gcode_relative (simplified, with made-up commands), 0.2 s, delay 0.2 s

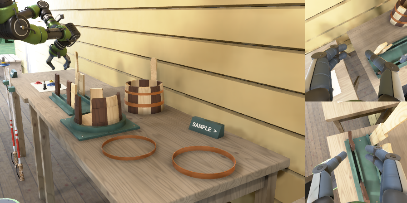R 520 53 196, 28 49 -83, 91 -42 6, 44, tips 0 -31 145, 12 30 147, -12 30 146. L 672 183 330, 61 -37 -70, -67 -71 -21, 43, tips 0 31 146, 12 -30 147, -12 -30 147. Base. Camera -347 -1507 481, 69 67 -27, 70 -72 0

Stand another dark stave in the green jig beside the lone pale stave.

T1 G91 G1 X1.1 Y6.4 Z-9.4 A0.0 B-0.3 C0.8 S44.5
T2 G91 G1 X-0.2 Y0.3 Z0.1 A0.0 B0.0 C0.0 S43.6
